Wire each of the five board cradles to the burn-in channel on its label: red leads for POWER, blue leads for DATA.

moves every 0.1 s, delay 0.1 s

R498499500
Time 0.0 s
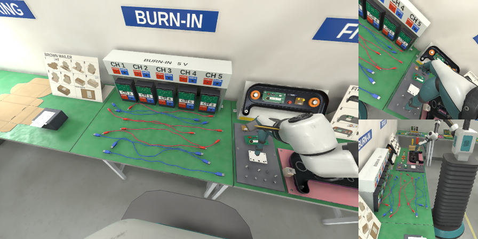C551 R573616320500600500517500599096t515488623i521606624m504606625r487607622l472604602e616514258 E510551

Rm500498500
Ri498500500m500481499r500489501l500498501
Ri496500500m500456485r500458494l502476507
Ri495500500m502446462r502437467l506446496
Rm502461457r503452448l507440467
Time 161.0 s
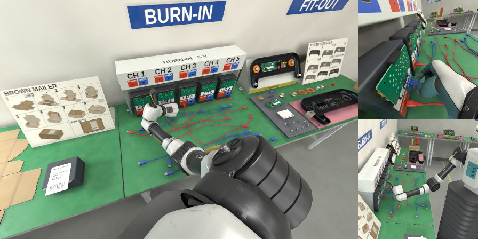C549 R494663413494572569599495514001t512536623i516559626m507545563r490543556l478541551e514625310 E451549

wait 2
R496499505t505522492i505474489
R497499503t502508498i502491497
R498499501t500499500i500501500
R499499499t500497500i500502500
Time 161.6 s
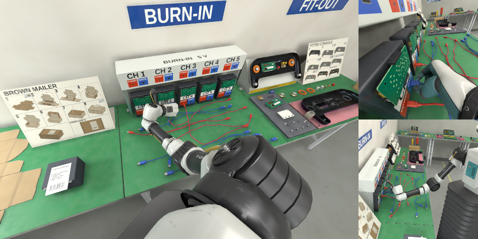C549 R494663413494572569599495514002t511536623i515561626m507545563r490543556l478541551e514625309 E451549

R501496495t500495500i499503499
R503492489t502491501i499506499m500499505r500498503l500500503
R505486481499496500500t503494501i500506499m500499504r500497504l500499503
R506482476497491501500i500503500m499499507r500498506l501498505
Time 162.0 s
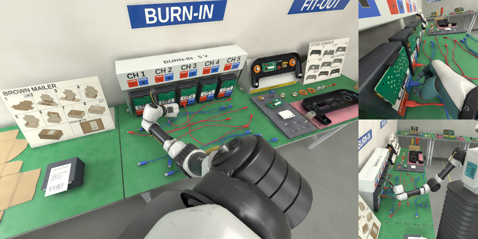C549 R496661409492572569599495516013t513528624i515567625m507544566r490541559l478541553e518627305 E451549

R507479472494484501500i500499500m499501504l500499503
R505480470492479501500t501500500m500501504
R502482468491475501500m500500502r500500502l500500502
R498485469491475502500m500500502r500500502
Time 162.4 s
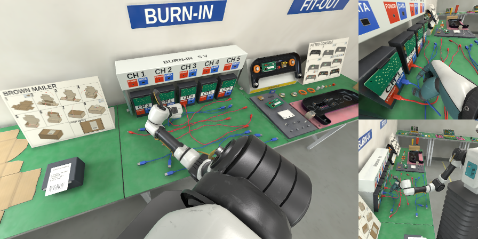C549 R497654397475578557591500541013t515527624i515567625m506545571r490540563l478540557e534632298 E451549

R493488469491475502500m500500502r500500502
R488493470491475502500r500500502l501500502
R485497473492477501500
R484501477492480501500m500499501
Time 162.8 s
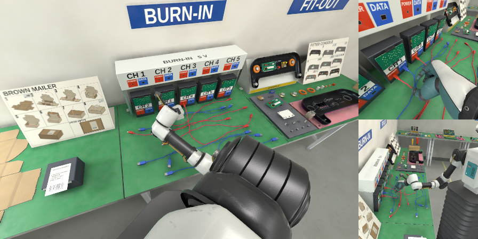C549 R492652385457583535573508568013t515527624i515567625m506544573r490540566l479540559e547632294 E451549

R485503482494485501500l500499501
R488503487496489501500m500499501
R492501492
R496499497499498500500
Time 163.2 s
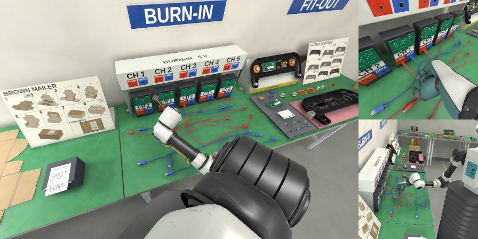C549 R488653379452585523561513578012t515527624i515566625m507543574r490540566l479539560e549632292 E451549

hold
hold
R500499499
B500500505
B499500519
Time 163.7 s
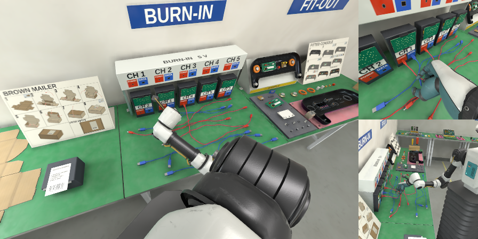C549 R487653379452585522560514578012t515527624i515566625m507543574r490540566l479539560e549632292 E451549

B498500535
B498500543
B498500537
B499500520
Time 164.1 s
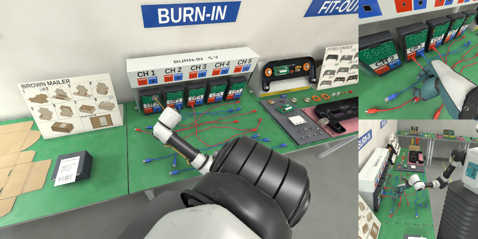C549 R487653379452585522560514578012t515527624i515566625m507543574r490540566l479539560e548632292 E451549

hold
hold
R495497499501495501500 B500500500
R491496498502490501500
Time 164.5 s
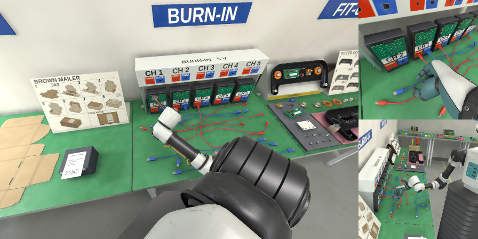C549 R487653379452585522560514579012t515527624i515566625m507543574r490540566l479539560e549632292 E451549

R487498499504484502500
R485502500505479503500
R486507503505475504500
R488511505506473504500
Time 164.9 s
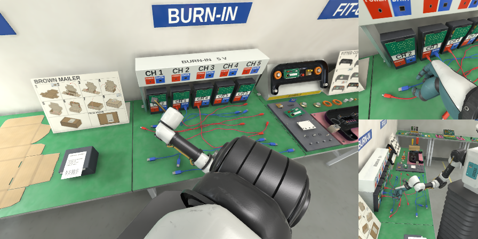C549 R482654379445582514540511591012t515527624i515566625m507543574r490540566l479539560e556630294 E451549

R492514506506472504500
R494516507506472504500
R496516507505474504500
R497515507505478504500
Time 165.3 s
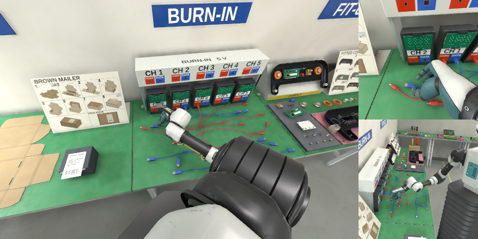C549 R478660381438579498502505600012t515527624i515566625m507543574r490540566l479539560e564624299 E451549

R498513506503485503500
R498512506502490502500
hold
R499502501
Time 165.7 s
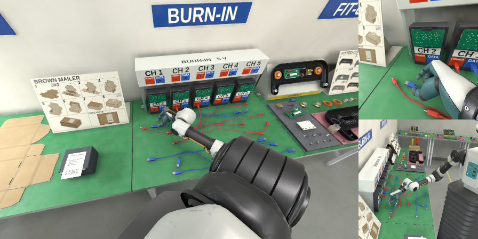C549 R477665383437577488483500598012t515527624i515566625m507543574r490540566l479539560e564622302 E451549

R500499499
hold
hold
R496503498501505500500
R492508496501510500500
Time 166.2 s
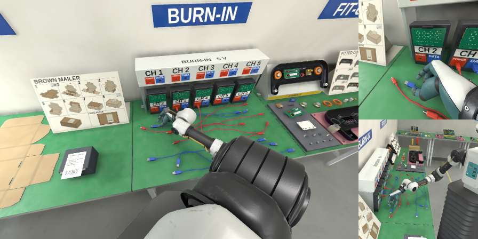C549 R478666383437577489483500598012t515527624i515566625m507543574r490540566l479539560e564623301 E451549

R490512494500511500500
R491512495500508500500t500504500i500495500
R494510498500505500500
R496507499t500504500i500494500
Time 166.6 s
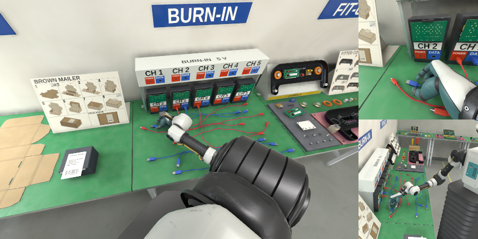C549 R475671382436577497495500600009t515529624i515564626m507543574r490540566l479539560e556629295 E451549

R498503499t500503500i501494500
Rt500503500i501494500
R500501499t500499500i500498499
Rt500505498i501493497m500500499l500501499
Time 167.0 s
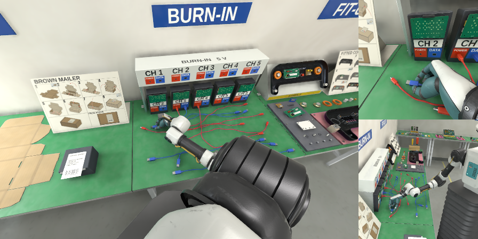C549 R474672382436576498496500600004t515532624i516559626m507543574r490540566l479539560e555630295 E451549

Rt500512496i502487495m500500497r500500497l501500497
Rt501517495i503484494l501500497
Rm500500497r500500497l501500497
R500497499500501500500m500500497r500500497l501500497
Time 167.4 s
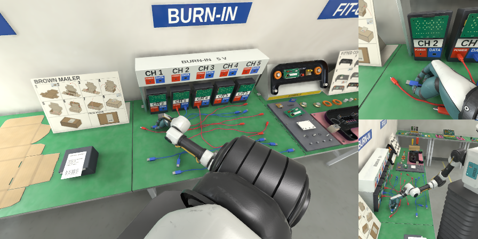C549 R474672382436576498496500600003t516532624i516557625m507543571r490540563l479539557e555630295 E451549

R500491499500503500500m500500497r500500497
R499485499500507500500t500513496i501488496m500500497r500500497l500500498
R500481498500513499500t500508498i501493498m500500497r500500497l500500498
R500479497500519500500t500506498i501494498m500500497l500501498
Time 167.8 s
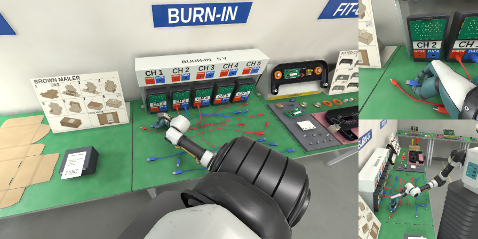C549 R474669382436576502503500600003t515533624i516558625m507544568r490540560l479539554e555630293 E451549

R501478496501523500500t501507498i501492497m500500497r500501498
R502478497501525500500t501509498i501490497l500501499
R503478499500527500500t502511497i502489496m500501498l500501499
R505480501500527500500t502513496i502488496r499501499
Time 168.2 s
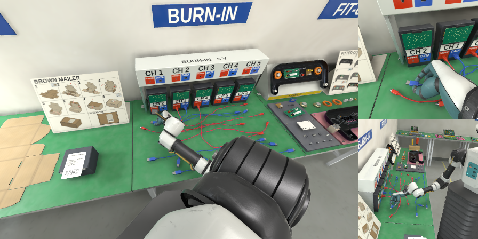C549 R475660382439577522534500594003t515532624i516558625m507544564r491541557l479540552e547634287 E451549

R506483502500526500500t502514495i502486494m500501499l500501499
R508487504500526500500t502516495i502485494r499501499
R509491507500526500500r500502499
R509497510500526500500
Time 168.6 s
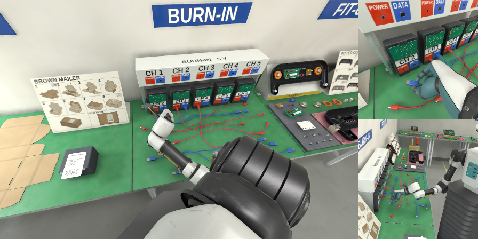C549 R479655384451576542565500576003t515533624i516557625m507545563r490542556l478541551e536636285 E451549

R509503512500526500500t502513496i502487496
R507507513500527499500t502511496i502489496
R505510514500527499500t501506498i501494498m500500499
R503511514500525500500t501507498i501493497
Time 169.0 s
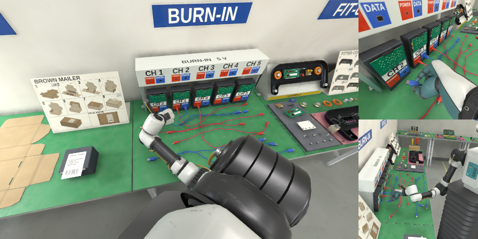C549 R483656390469576557588500548004t516533624i516558625m507545563r490543556l478542551e523634290 E451549

R502511514500522500500t501506498i501494498m499500500
R501510514500517500500m500500501
R500509513500511500500
R501507509
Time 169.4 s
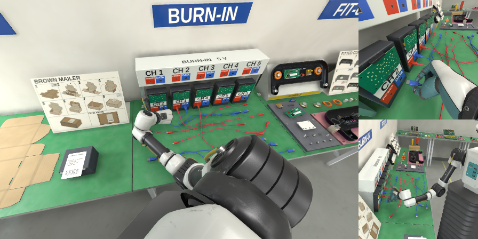C549 R485661396486576563597500522004t516532623i516558625m507545563r490543556l478542551e514630297 E451549

hold
R501500500500500500500
R500498499
hold
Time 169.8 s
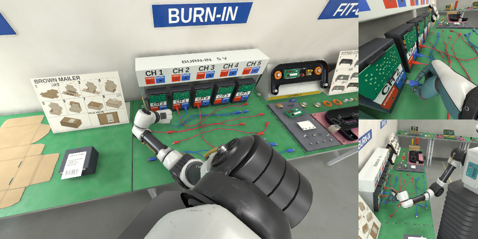C549 R485663398487576563598500520004t516532623i516558625m507545563r490543556l478542551e513630298 E451549

hold
R499499501500503499500
R498499502500506499500
R497499503501508499500
R498499504501508499500
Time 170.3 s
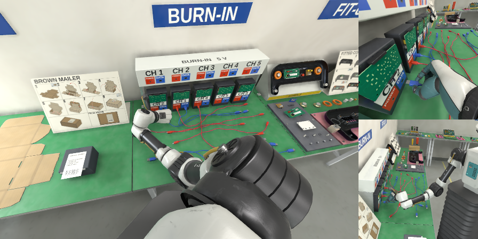C549 R484663399491576564599499515004t516532623i516558625m507545563r490543556l478542551e510628301 E451549

R498499505501506499500
R499498505
R499498505
R499498506
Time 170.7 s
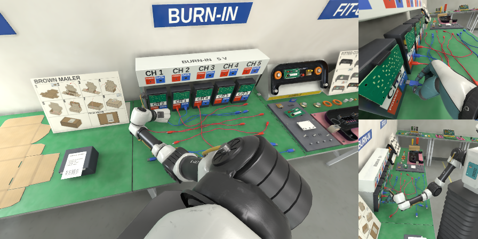C549 R484664401496576565600498508004t516532623i516558625m507545563r490543556l478542551e506625303 E451549

R498498507500502500500
R497498506500504500500
R497497504500504500500t501507499i501492498
Rt502508498i502490497
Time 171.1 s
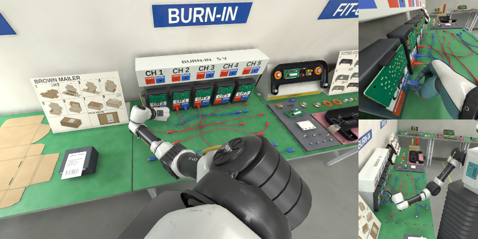C549 R483664404499576565600498505004t515533623i516559625m507545563r490543556l478542551e503622307 E451549

Rt502510498i502488496
Rt502511497i502486495
Rt503513496i503485494m500500499
R499498502500501500500t504521492i504477490
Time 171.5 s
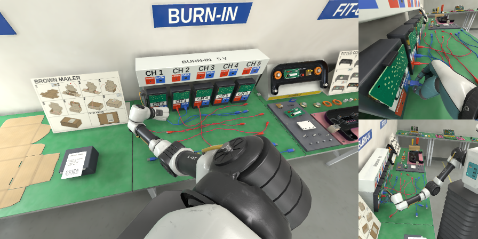C549 R483664404499576565600498504003t514533624i516558625m507545563r490543556l478542551e503622307 E451549

R498498504500505500500t504523491i504475489
R496497506501506500500t504523491i503474488
R495497507
R495498508
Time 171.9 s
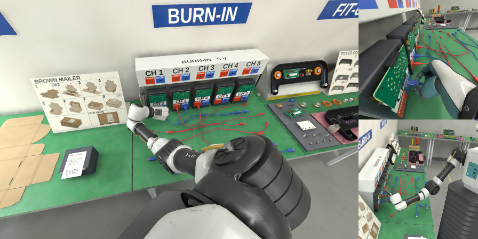C549 R483663405504576565600497498001t513535623i517559626m507545562r490543556l478542551e499619310 E451549

R496498508t507521492
R496498508
Rt508521492
hold
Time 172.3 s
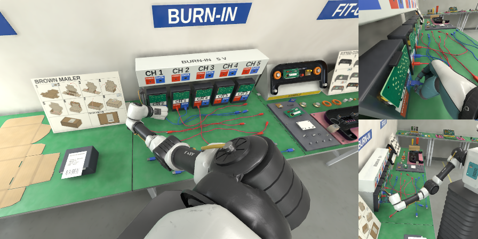C549 R482663406504576565600497497001t513536623i516559626m507545562r490543556l478542551e498618312 E451549

hold
R497498506
R498498507
R498498508
